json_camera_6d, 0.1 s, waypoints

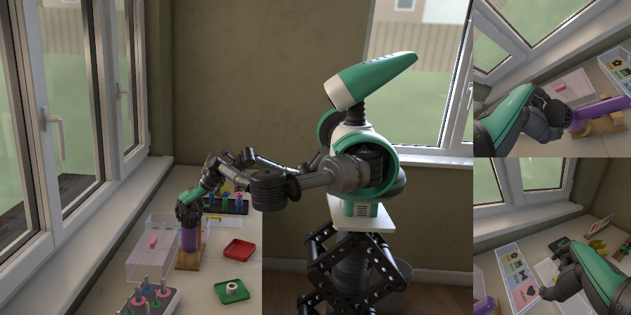R -110 133 1566, -47 88 2, -52 -30 80, 42, tips 15 8 124, 15 85 125, 6 44 74, -10 40 66, -21 39 59. L -168 213 1301, -3 94 33, 98 -2 17, 34, tips 14 -13 124, 15 -79 125, 6 -45 62, -10 -43 56, -22 -41 51. Base. Camera 1563, 4 -95 -32
{"right": {"position": [-0.110, 0.133, 1.566], "rotation": [-0.712, -0.363, -0.600, -0.523, -0.295, 0.800], "gripper": 0.042, "thumb": [0.015, 0.008, 0.124], "index": [0.015, 0.085, 0.125], "middle": [0.006, 0.044, 0.074], "ring": [-0.010, 0.040, 0.066], "little": [-0.021, 0.039, 0.059]}, "left": {"position": [-0.168, 0.213, 1.301], "rotation": [-0.172, -0.330, 0.928, 0.984, -0.025, 0.174], "gripper": 0.034, "thumb": [0.014, -0.013, 0.124], "index": [0.015, -0.079, 0.125], "middle": [0.006, -0.045, 0.062], "ring": [-0.010, -0.043, 0.056], "little": [-0.022, -0.041, 0.051]}, "base": [0.000, 0.000, 0.000]}

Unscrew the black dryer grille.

{"right": {"position": [-0.110, 0.133, 1.567], "rotation": [-0.712, -0.364, -0.600, -0.523, -0.294, 0.800], "gripper": 0.042, "thumb": [0.015, 0.008, 0.124], "index": [0.015, 0.086, 0.125], "middle": [0.006, 0.043, 0.074], "ring": [-0.011, 0.040, 0.066], "little": [-0.021, 0.039, 0.059]}, "left": {"position": [-0.167, 0.211, 1.304], "rotation": [-0.777, -0.228, 0.587, 0.629, -0.226, 0.744], "gripper": 0.018, "thumb": [0.017, -0.027, 0.123], "index": [0.016, -0.066, 0.124], "middle": [0.006, -0.045, 0.062], "ring": [-0.011, -0.043, 0.056], "little": [-0.022, -0.041, 0.051]}, "base": [0.000, 0.000, 0.000]}
